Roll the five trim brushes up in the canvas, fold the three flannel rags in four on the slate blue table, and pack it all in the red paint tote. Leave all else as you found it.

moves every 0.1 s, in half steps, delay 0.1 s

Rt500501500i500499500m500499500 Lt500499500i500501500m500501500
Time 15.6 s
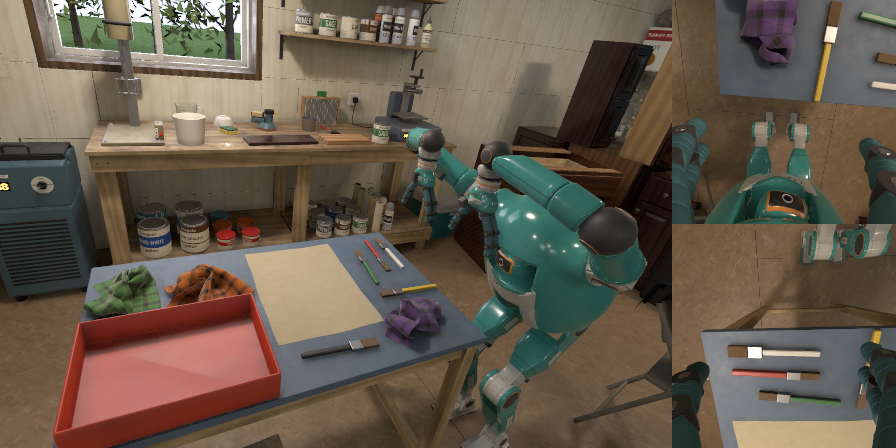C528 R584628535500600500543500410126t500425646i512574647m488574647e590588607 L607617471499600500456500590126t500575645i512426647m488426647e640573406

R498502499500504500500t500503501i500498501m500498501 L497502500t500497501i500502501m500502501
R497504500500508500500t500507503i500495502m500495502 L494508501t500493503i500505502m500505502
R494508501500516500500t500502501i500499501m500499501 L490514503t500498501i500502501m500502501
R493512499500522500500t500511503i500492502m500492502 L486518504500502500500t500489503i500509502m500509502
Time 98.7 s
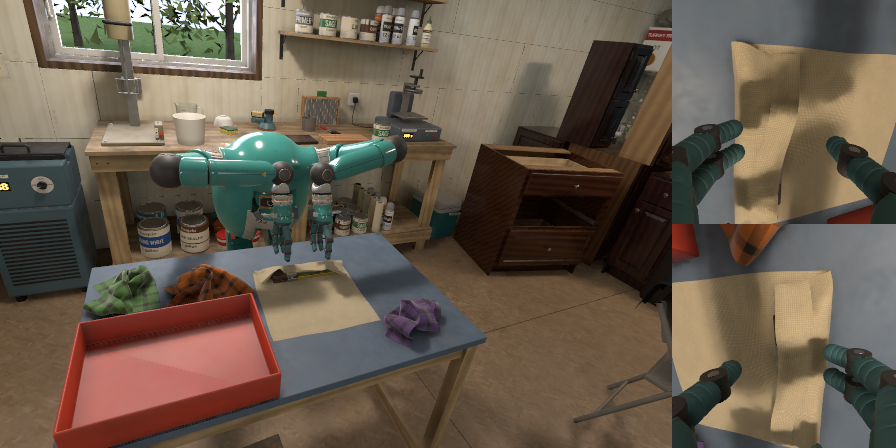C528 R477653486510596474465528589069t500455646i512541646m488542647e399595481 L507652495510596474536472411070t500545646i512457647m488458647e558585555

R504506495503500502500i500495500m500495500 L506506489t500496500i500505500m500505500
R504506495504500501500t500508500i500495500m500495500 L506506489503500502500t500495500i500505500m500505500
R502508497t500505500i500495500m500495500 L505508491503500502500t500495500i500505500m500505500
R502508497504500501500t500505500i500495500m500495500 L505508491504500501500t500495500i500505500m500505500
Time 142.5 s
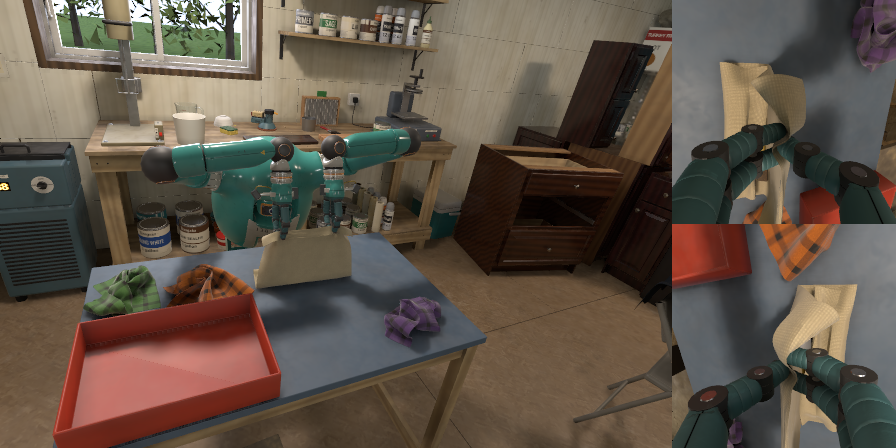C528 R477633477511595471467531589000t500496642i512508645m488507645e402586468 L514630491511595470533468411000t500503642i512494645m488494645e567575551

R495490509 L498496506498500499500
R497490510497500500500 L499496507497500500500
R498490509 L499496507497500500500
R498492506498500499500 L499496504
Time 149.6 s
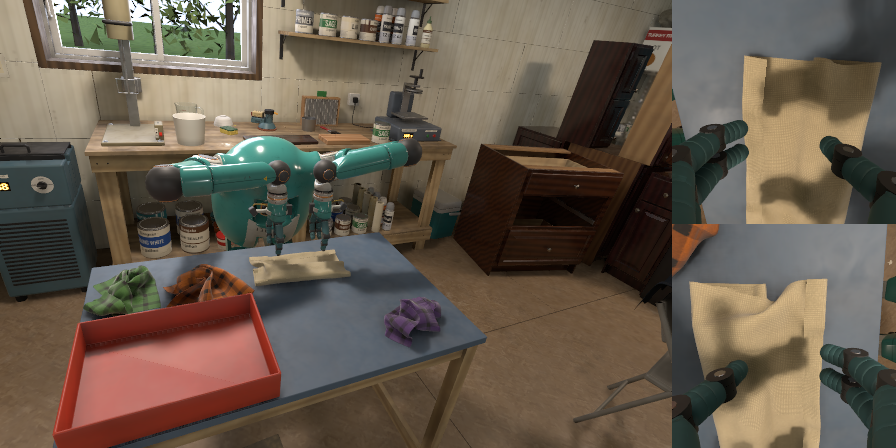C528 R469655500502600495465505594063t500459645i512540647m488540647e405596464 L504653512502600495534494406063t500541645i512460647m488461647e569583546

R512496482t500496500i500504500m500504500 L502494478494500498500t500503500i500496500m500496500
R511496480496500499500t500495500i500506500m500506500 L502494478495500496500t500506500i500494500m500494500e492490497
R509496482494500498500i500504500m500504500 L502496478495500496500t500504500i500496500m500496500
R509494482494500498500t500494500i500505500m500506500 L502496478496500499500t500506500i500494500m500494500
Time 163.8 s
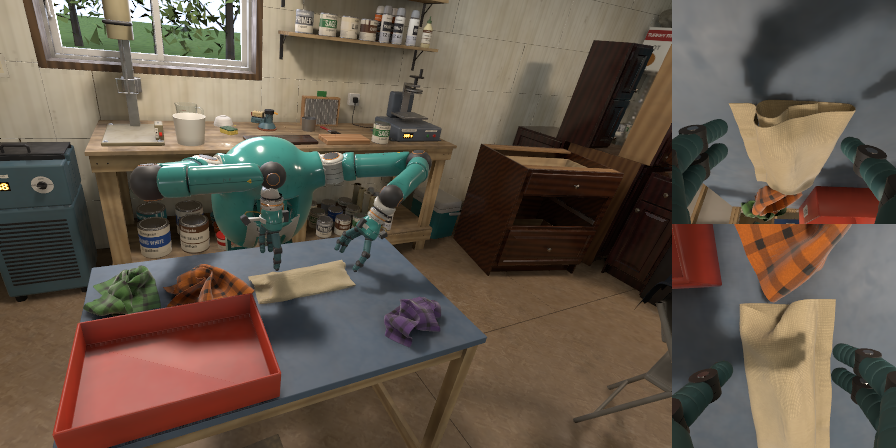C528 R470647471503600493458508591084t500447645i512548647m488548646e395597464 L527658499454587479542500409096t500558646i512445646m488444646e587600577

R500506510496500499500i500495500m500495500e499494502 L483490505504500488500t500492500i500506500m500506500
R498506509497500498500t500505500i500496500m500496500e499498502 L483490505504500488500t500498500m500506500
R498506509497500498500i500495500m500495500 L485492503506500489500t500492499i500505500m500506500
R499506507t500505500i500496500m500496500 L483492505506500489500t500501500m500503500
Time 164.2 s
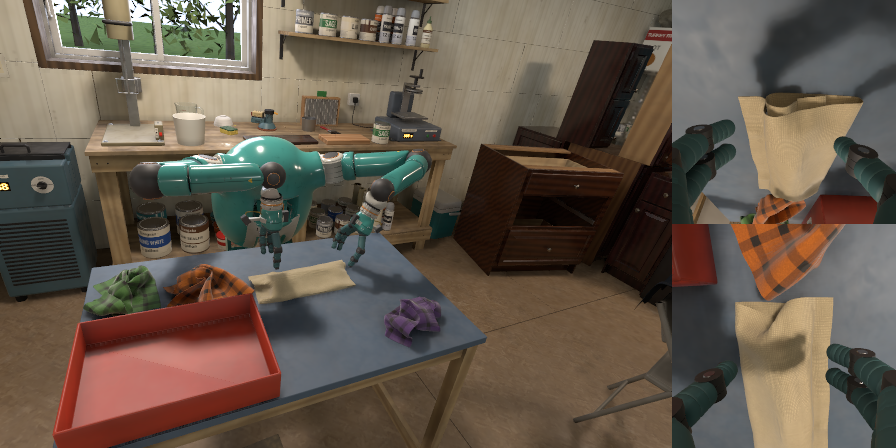C528 R470649473504599491458510590075t500451645i512544647m488544646e395596465 L524656500461590482542500409085t500553646i512451646m488451646e586598573

R499506507497500498500t500508500i500495500m500495500 L483490505506500489500t500496500i500506500m500505500
R498508509496500499500t500502500i500497500m500497500 L483492505504500488500t500497500m500505500
R498506509496500499500t500503500i500496500m500496500 L485492503504500488500t500490500i500506500m500506500
R501506508t500505500i500495500m500495500 L486492504505500491500t500496500i500505500m500505500
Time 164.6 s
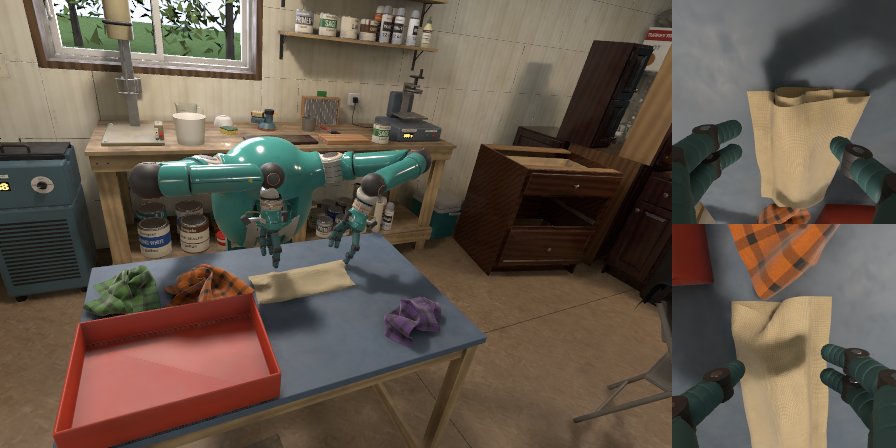C528 R470650475505599488458513590065t500457645i512539647m488539646e394596465 L520654501469594486542500409075t500548645i512456646m488456646e584596568

R501506508497500498500t500505500i500495500m500495500 L488494503503500490500t500492500i500505500m500505500
R498506509497500498500t500505500i500495500m500495500 L486496502504500488500t500499500
R498506509497500498500t500505500i500495500m500495500 L483496502501500488500t500496500i500506500m500506500
R498506509496500499500t500505500i500495500m500495500 L482498501497500490500t500495500
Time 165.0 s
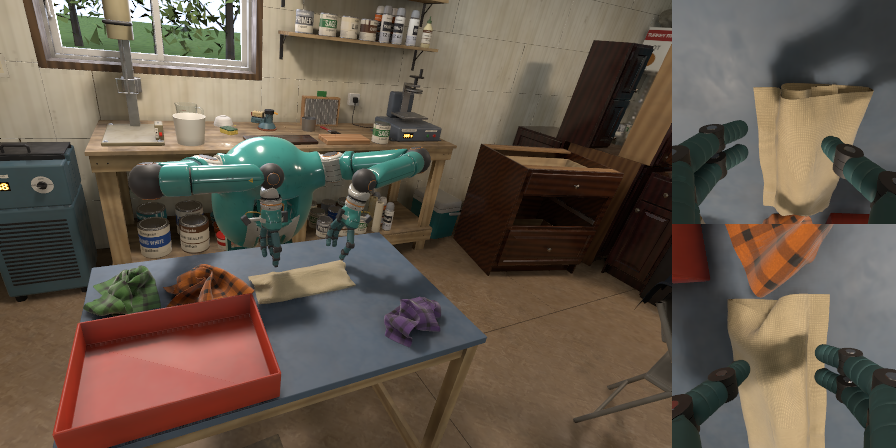C528 R470651477507599485459516590054t500462645i512534647m488534647e394596465 L518653502477597488542499409063t500542646i512461646m488461646e582594563

R498506509496500499500t500505500i500495500m500495500 L482500501495500491500i500505500m500505500
R500506510t500505500i500495500m500496500 L482502501496498489500t500495500i500505500m500505500
R499506507498500499500t500505500i500495500m500495500 L482502501497498490500t500495500i500505500m500505500
R499506507497500498500t500505500i500496500m500496500 L483502499496500492500t500495500i500505500m500505500
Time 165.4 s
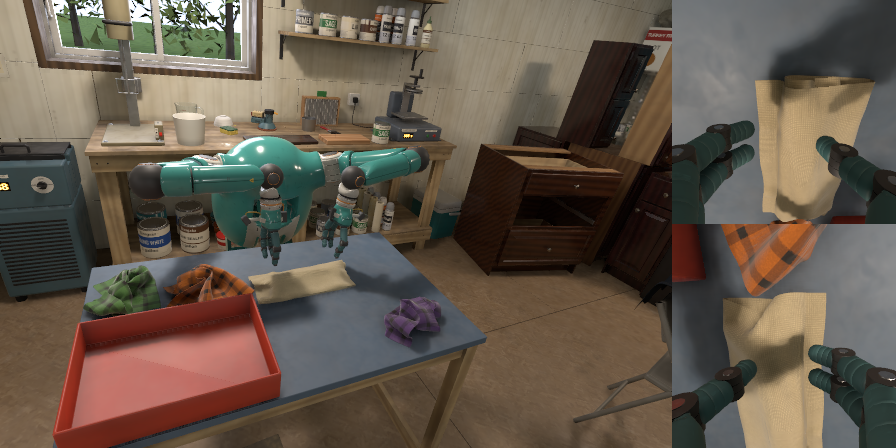C528 R469653479508598483459519589041t500469646i512527647m488528647e395597464 L513653502485598485543493410050t500535646i512468646m488468646e579591557

R500506510496500499500t500505500i500495500m500495500 L484502498495500491500t500495500i500505500m500505500
R500506510496500499500t500505500i500496500m500496500 L484502498496498489500t500495500i500505500m500505500
R499506507497500498500t500505500i500495500m500495500 L483502499496498489500t500495500i500504500m500505500e482484478
R499508507497500498500t500502500i500499500m500499500 L483504499496500489500t500495500i500504500m500505500e482484478
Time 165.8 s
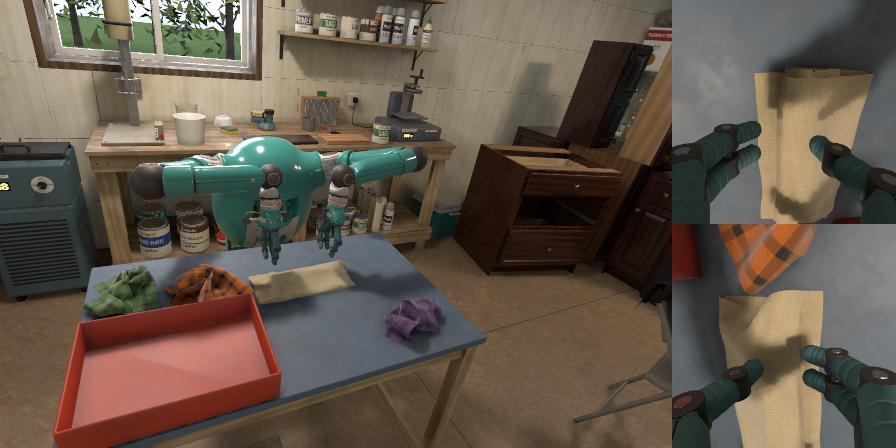C528 R469654480509598480459522589030t500475645i512522647m488522647e395597464 L510654501493598482543487411038t500529646i512474646m488474646e575589553

R499506507t500504499i500497499m500497499 L483504499495500491500t500495500i500504500m500505500
R499504507496500499500t500504500i500496500m500496500 L484504500495498491500t500495500i500504500m500505500
R499504507t500505500i500495500m500496500 L486504499496498489500t500495500i500504500m500505500
R499504504497500498500t500504500i500496500m500496500 L484502498496500489500t500495500i500504500m500505500
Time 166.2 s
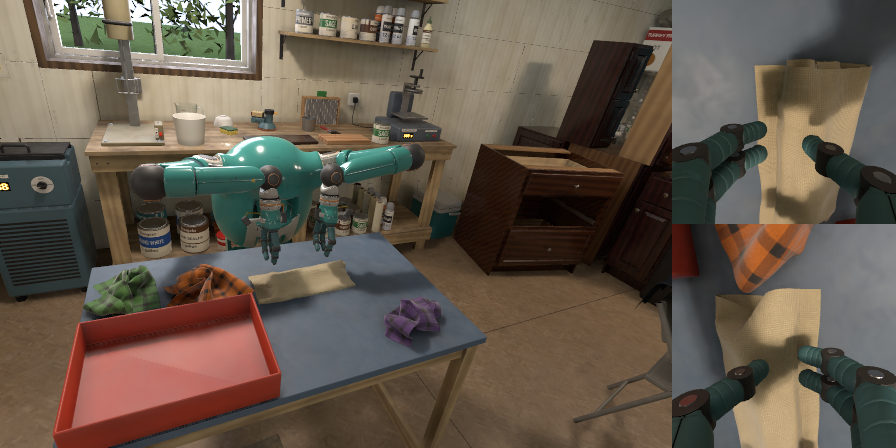C528 R469655482510597478459525588023t500479645i512519646m488519646e395597464 L508655501500598479542481411029t500524646i512478646m488479646e572587549

R499506504497500498500t500504500i500495500m500496500 L486502499496500489500t500495500i500504500m500505500
R499506504496500499500t500504500i500495500m500496500 L487504500495500491500t500495500i500504500m500505500
R499512507t500504500m500496500 L487508500496498492500t500495500i500504500m500505500
R500524510t500501500i500499500m500499500 L486510499496498492500t500495500i500504500m500504500
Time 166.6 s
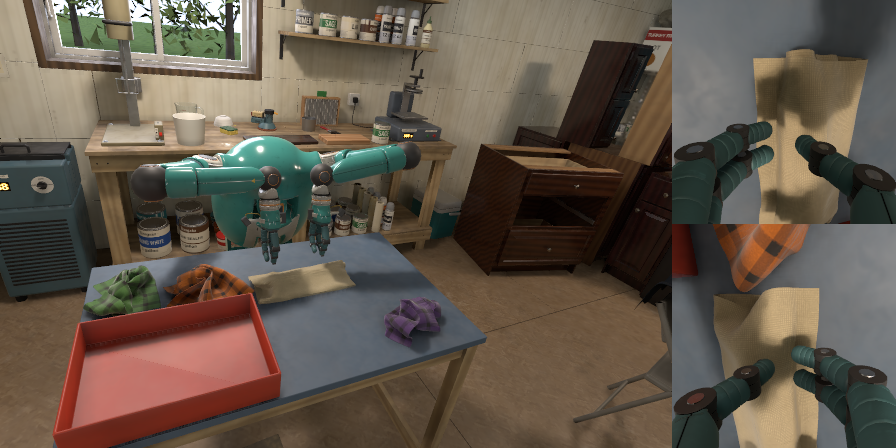C528 R469656483511596475460527587013t500484645i512514647m488515646e396597464 L505655501507597476541475412017t500518646i512482646m488485646e568585544

R499532507t500504499i500497499m500497499 L487518497498500493500t500496500i500504500
R502532501t500501500i500499500m500499500 L492530497t500499500i500501500m500501500
R501532498t500504499i500496499m500497499 L497538498t500495498i500503499m500504499
R501532498t500499501i500501501m500501501 L500536497t500499500i500502500m500501500
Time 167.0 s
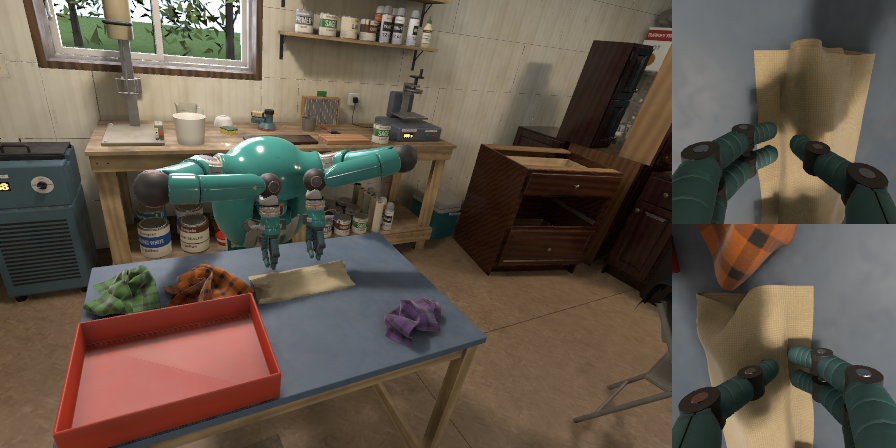C528 R469663484511596475460527587008t500487645i512512646m488513646e397601463 L503660500512596475540472413010t500514646i512486646m488488646e564586539

R501528498498500499500t500502500i500498500m500499500 L501530498t500497499i500502500m500502500e498510493
R501520498t500499501i500501501m500502501 L500522500t500502501i500501501m500499501
R498512499i500501500m500499500 L500514500
Lm500499500
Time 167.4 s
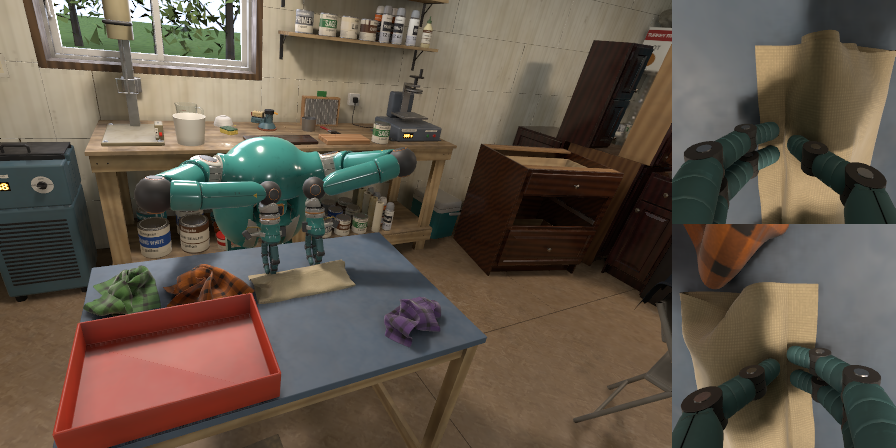C528 R469668484512596475460528587007t500488645i512511647m488513646e398604463 L503666500511596475540472413007t500512645i512488647m488489647e564589537

Rm500499500
hold
hold
R500502500t500499500 L500502500
R500504500 L500504500
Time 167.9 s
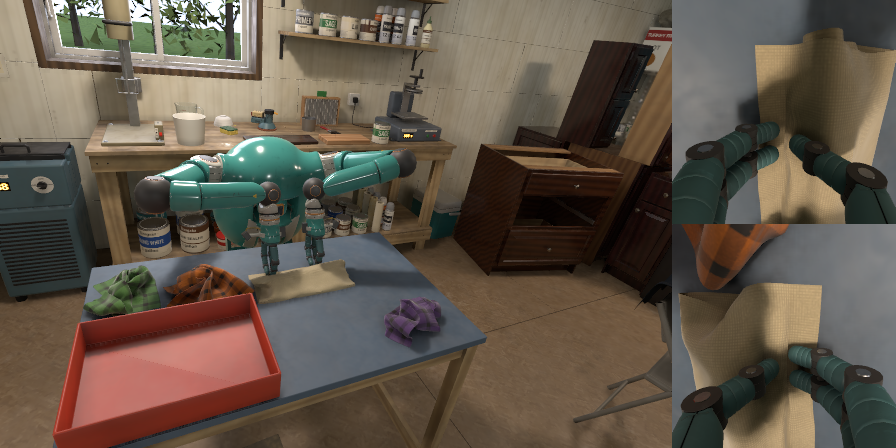C528 R469668484512596475460528587008t500487646i512512647m488512646e398604463 L503667500511596475540472413008t500513646i512488647m488488647e564589537

R500506500 L500508500
R500508500 L500508500
L500506500
hold
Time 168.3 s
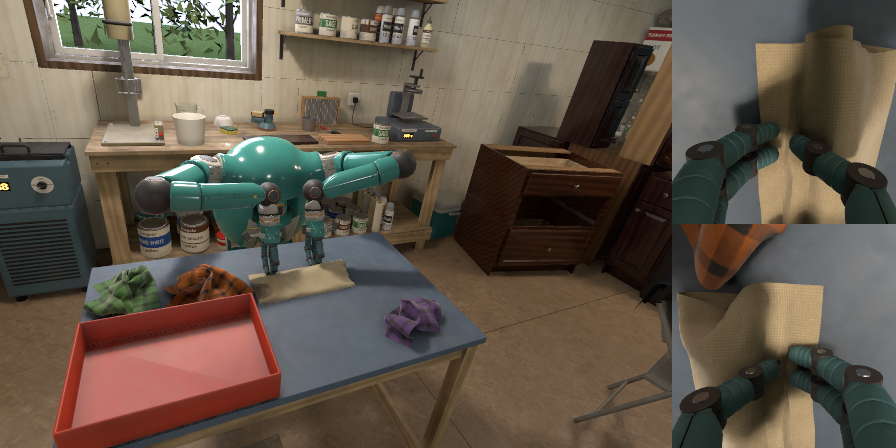C528 R469669484512596474460528587007t500487645i512512647m488512646e398605462 L503668500511596475540472413008t500513646i512488647m488488647e564590536

Rt500499501
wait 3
L500502500
Rt500498502
hold
Rt500497502
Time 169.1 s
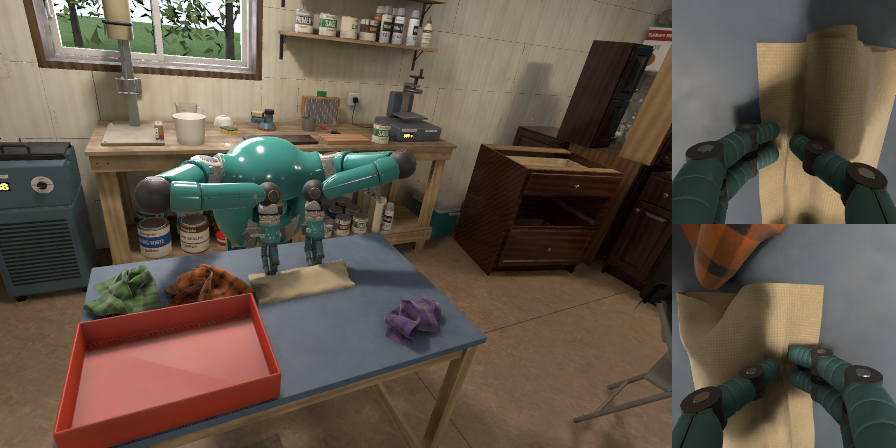C528 R469669484512596474460529587006t500488645i512512647m488512646e398605462 L503668500511596475540472413008t500513646i512488647m488488647e564591536

hold
hold
Rt500496501
hold
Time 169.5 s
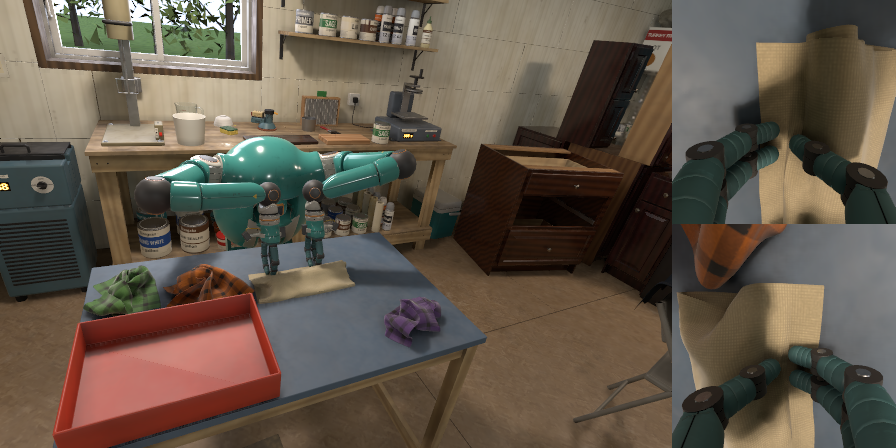C528 R469669484512596474460529587007t500488645i512512647m488512646e398605462 L503668500511596475540472413008t500513646i512488647m488488647e563591536

hold
Rt500497502
Rt500497502
R500506500 L500502500
R499506502t500496501i500501500m500501500 L499502502t500501500i500499500m500498500
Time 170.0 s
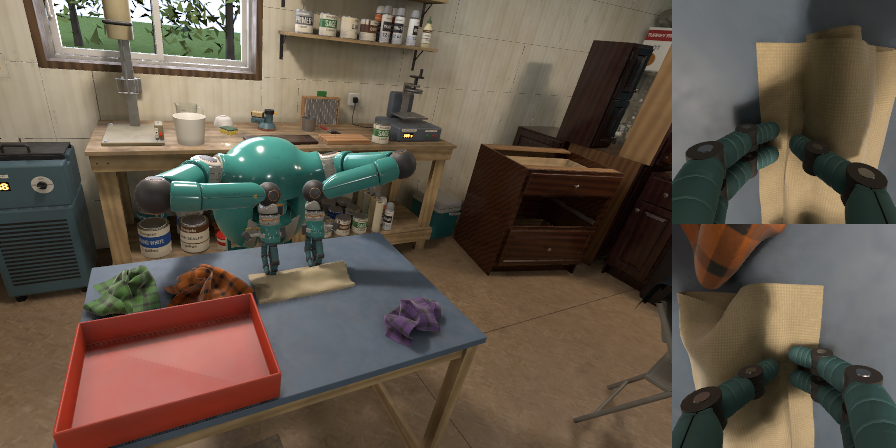C528 R469669484512596474460529587008t500487646i512512647m488512646e398605462 L503668500511596475540472413008t500513646i512488647m488488647e563591536

R496504505503500502500t500496501 L498502506
R495504506t500495501i500502500m500503500 L495500509502500501500t500502500i500498500m500498500
R495504509506500502500t500495501i500502500 L494500511504500501500t500502500i500497500m500498500
R494502511506500502500i500503500m500503500 L494500511506500502500t500502500m500498500
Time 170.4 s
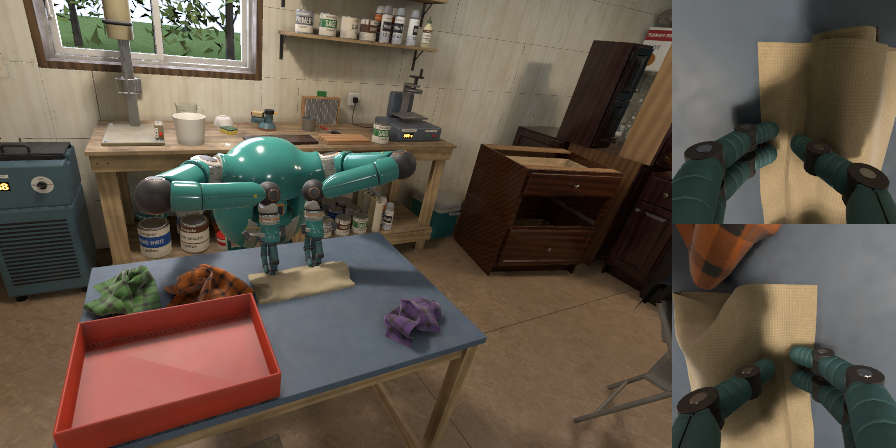C528 R469669485511596475459527587013t500483646i512513647m488514646e398605462 L502669502511596476540473412011t500515646i512487647m488486646e563591536

R495502509508502503500t500496500i500504500m500503500 L495500509508500503500t500504500i500496500m500496500
R495502509508502503500t500498499 L495500509508500503500t500502500i500498500m500498500
R495502509509500505500t500496499i500505500m500504500 L495500509508500503500t500505500i500495500m500495500
R494502511509500505500t500498499i500503500e497494500 L495500509508500503500t500502500i500497500m500498500
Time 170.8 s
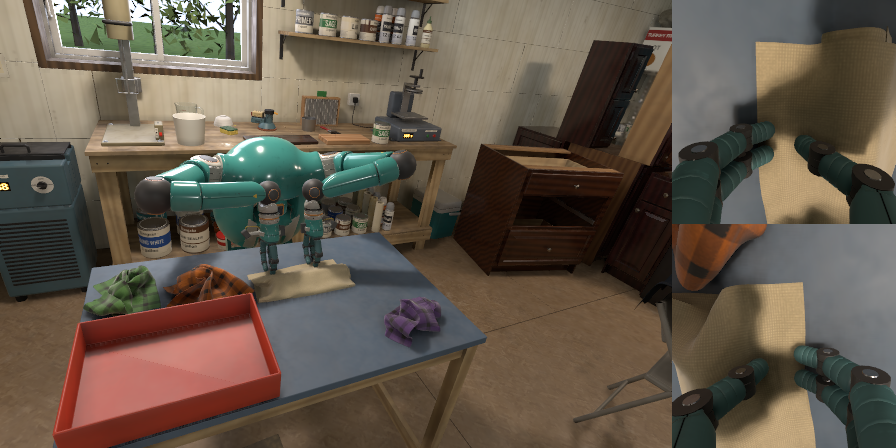C528 R468669487509598480459522589022t500477646i512517647m488517646e398605462 L501669504509598481540479411017t500518646i512484647m488484646e564591536

R497502508509500505500t500497499i500505500m500505500 L497500508509500505500t500505500i500494500m500494500
R497500508510500503500t500500499m500504500 L498500506509500505500t500502500i500497500m500497500
R498502506510500503500t500498500i500505500m500506500 L498502506509500505500t500506500i500494500m500494500
R498500503508500503500m500504500 L498502506508500503500t500502500i500498500m500498500
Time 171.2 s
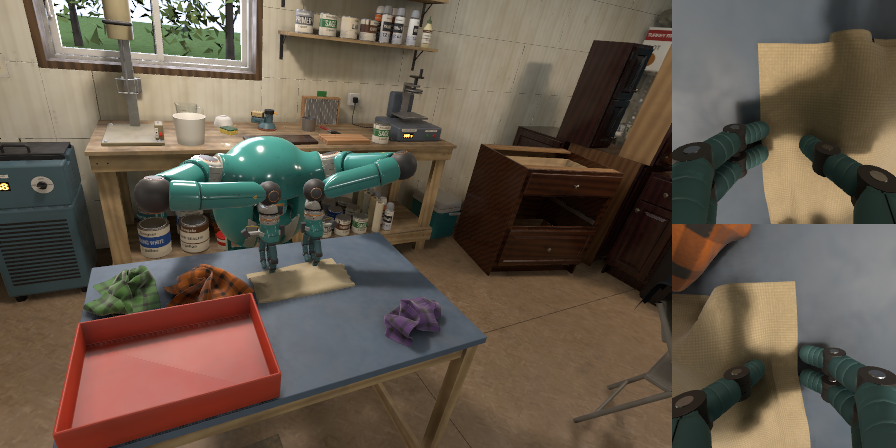C528 R466669489506599488459513590030t500475645i512523647m488522646e397605463 L500669506505599488541487410028t500523646i512478647m488478646e564592536

R498500506508500503500t500496500i500505500m500505500 L498502506508500503500t500506500i500494500m500494500
R498502506506500502500t500498500i500503500m500503500 L498500506508500503500t500502500i500498500m500498500
R498502503506500502500t500497500i500504500m500504500 L498500503506500502500t500505500i500495500m500495500
R499500502
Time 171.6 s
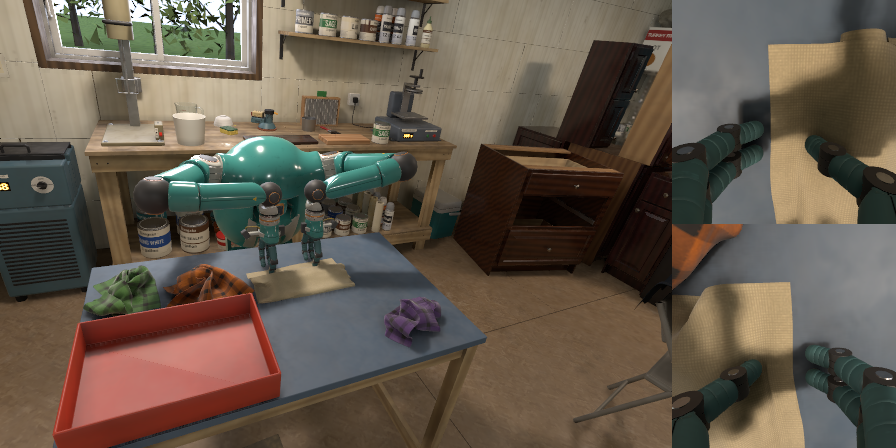C528 R466669491504600492459509591037t500472645i512527647m488527647e397605462 L500669507503600492541492409036t500527646i512474647m488474647e565592536

R499500502502500501500t500498500
hold
hold
R506502489509500505500 L502502497509500505500
R509504482517500508500 L503504492517500508500
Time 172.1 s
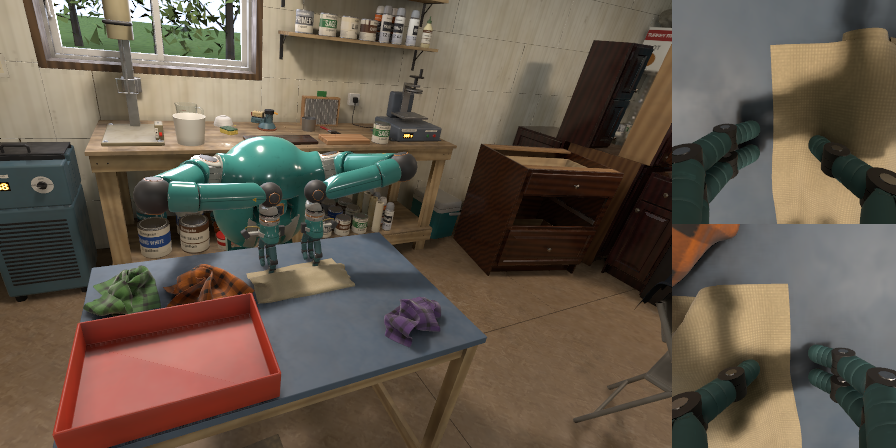C528 R466669491503600493459507591042t500470646i512529647m488529647e397605462 L499669507503600493542492409042t500530646i512471647m488471647e565592536

R507508485513500506500 L503506492513500506500
R502508494 L502506497
hold
L502506501
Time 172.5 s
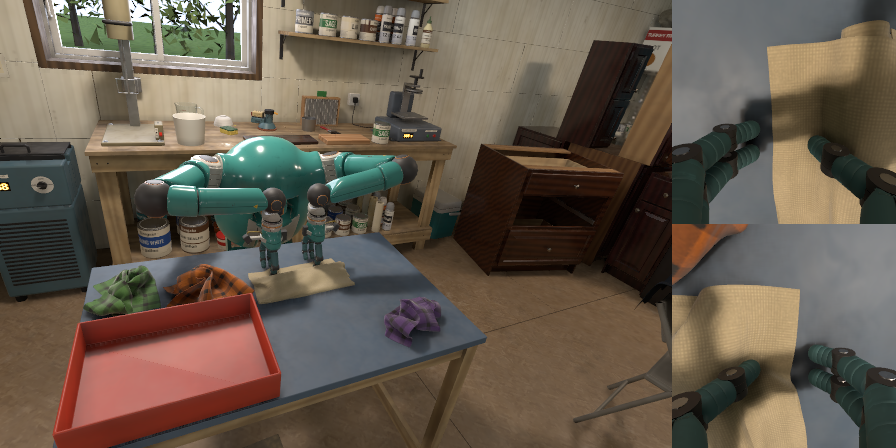C528 R467670488499600502459498591041t500471645i512529647m488529647e398607462 L500669506499600501542501409041t500529645i512471647m488471647e565595536

hold
hold
R501504498t500502500i500498500m500498500 L501506498t500498500i500502500m500502500
R502504497t500508499i500494499m500494499 L502506497t500492499i500506499m500506499
R502502494t500504500i500495500m500495500 L502506497t500499500i500501500m500501500
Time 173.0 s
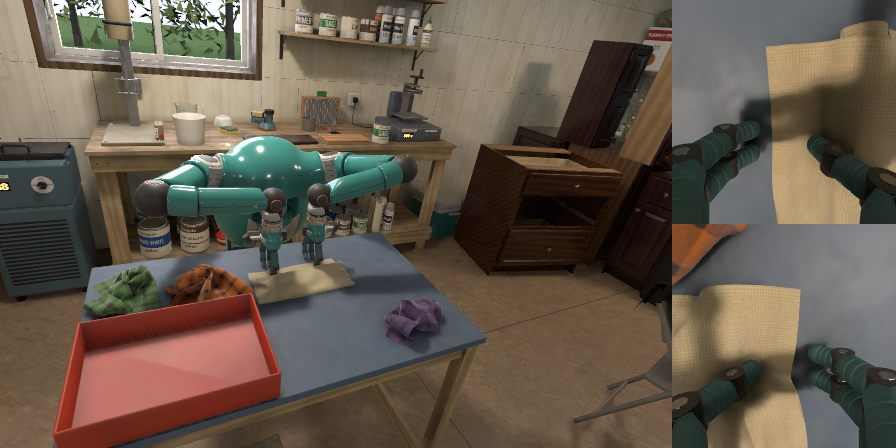C528 R467670488499600501459499591039t500472645i512528647m488528647e398607462 L500669506499600501542501409039t500528645i512472647m488472647e565595536

R501502496t500505499i500495499m500496499 L502506497t500493499i500507499m500506499
R501502496t500501501i500498501m500498501 L502504497t500486496i500511497m500511497
R501502496t500502500i500498500m500498500 L504504495t500485495i500513496m500513496
R502502494t500509497i500493498m500493498 L502504497t500483494i500515496m500514496
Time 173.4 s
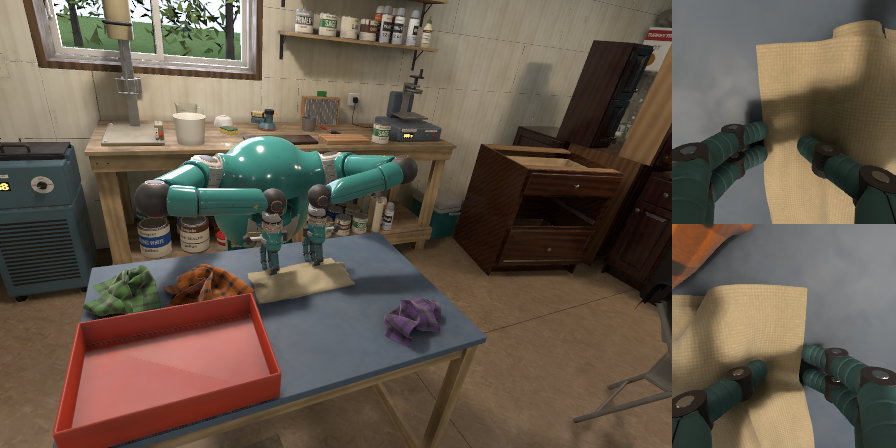C528 R468670487499600501458498591028t500478645i512523647m488524646e398607462 L500670505499600501542501409019t500517643i512481645m488481645e565595536

Rt500503501i500495500m500495500 L502502497t500486494i500513496m500513496
R502502497 L501500496t500489496i500511497m500510497
R504500495t500500502i500498501m500498501 L502500494t500492498i500508498m500508498
R502502494t500502501i500496500m500496500 L502500494i500508498m500506499
